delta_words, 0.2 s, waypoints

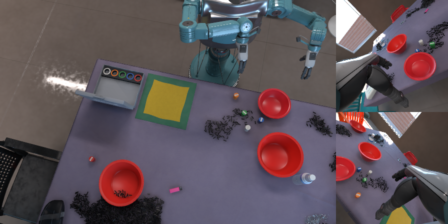R 335 1382 734, 0 100 0, -4 0 -100, 96, tips 15 -12 123, 21 106 124, 4 106 125. L 719 1492 741, 0 100 0, 4 0 100, 96, tips 15 12 123, 21 -106 124, 4 -106 125. Base. Camera 1800, -5 95 31, 100 5 0

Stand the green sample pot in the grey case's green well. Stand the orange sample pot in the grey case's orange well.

R left 1 tipaway 0 L left 1 up 1 tipaway 0 B493526518
